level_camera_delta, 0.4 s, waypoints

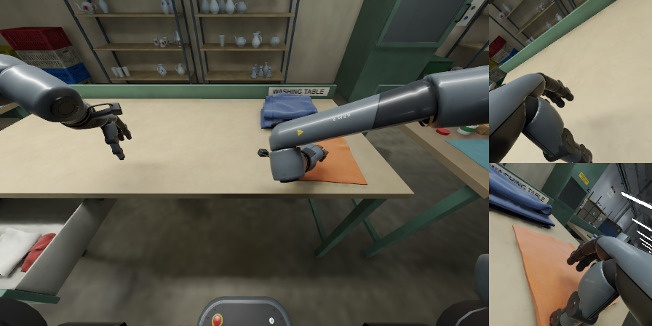R 207 401 397, 26 91 31, 68 -41 61, 77, tips 16 0 123, 28 93 125, 6 93 124, -17 93 121. L -374 314 392, -1 100 0, 37 0 -93, 80, tips 17 2 123, 28 -95 125, 6 -95 125, -17 -95 121. Base. Head 0 45. Camera 1238, 0 71 71, 100 0 0

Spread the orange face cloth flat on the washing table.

R499491508495493505502t501498500i500500500m500500500r500501500 L500500500500500500499t500500500i500500500r500499500
